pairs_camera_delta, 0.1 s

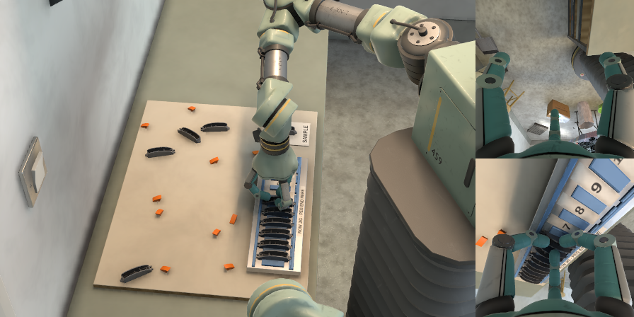R 82 90 1671, 4 76 65, 99 6 -13, 19, tips 0 -18 132, 15 8 132, -15 8 132. L 57 354 1066, 1 70 71, -31 -68 67, 142, tips 0 82 147, 71 -41 147, -71 -41 147. Base. Camera 2113, -1 -70 -71

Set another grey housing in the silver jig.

R: position x=+0 y=+0 z=+0 grip=+7 thumb thumb_x=+0 thumb_y=-3 thumb_z=+1 index index_x=+3 index_y=+3 index_z=+0 middle middle_x=-3 middle_y=+2 middle_z=+0 | L: position x=+0 y=+0 z=+0 | base forward=+0 left=+0 turn_left=+0.0
